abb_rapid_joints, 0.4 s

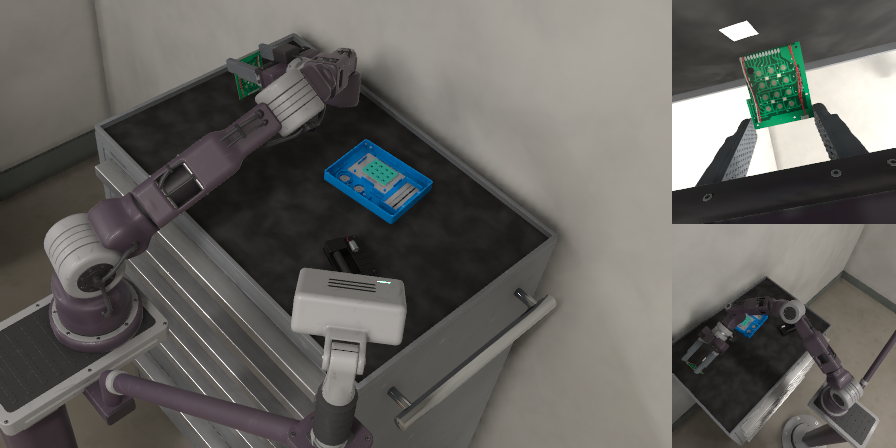R joints 11 63 40 66 43 54 72, 608 283 73, 0 94 -35, -100 0 0, 62. Camera -183 -699 1061, 49 45 -75, 74 -67 9
MoveAbsJ [10.8,63.2,40.2,66.3,42.8,54.4,71.7], vmax, fine, tool0;
g_MoveTo 62.4;

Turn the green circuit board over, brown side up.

MoveAbsJ [12.4,63.5,40.0,66.6,42.5,55.6,70.9], vmax, fine, tool0;
g_MoveTo 60.1;
